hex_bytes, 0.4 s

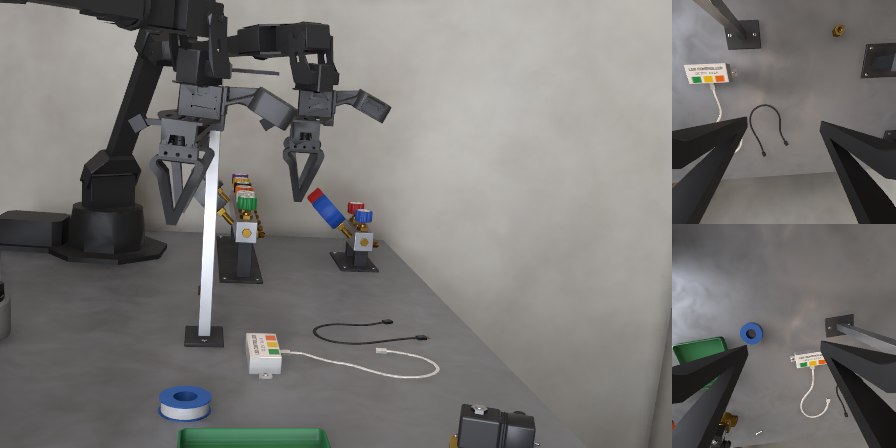R -158 163 843, -5 100 0, -6 -1 100, 66. L -36 167 1074, 0 100 4, -6 -4 100, 66. Camera 361, 2 19 98, 100 -8 0

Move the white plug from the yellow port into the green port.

7E58167EA7F47F87F7504800800800800800800000
